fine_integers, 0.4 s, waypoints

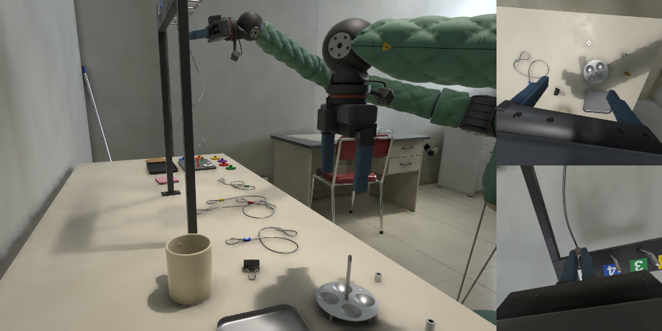R 1098 -339 515, 97 16 -20, -17 99 0, 9. L 849 202 211, 0 0 -100, 0 100 0, 110. Camera 1112 688 351, -19 -96 -23, -98 19 0
109828,-33931,51542,-1468,17668,1203,902,84933,20161,21063,-2,-31395,-47,11000

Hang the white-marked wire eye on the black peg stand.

110414,-33771,51345,-1435,17638,1157,2302,84934,20144,21115,-2,-31406,-31,11000
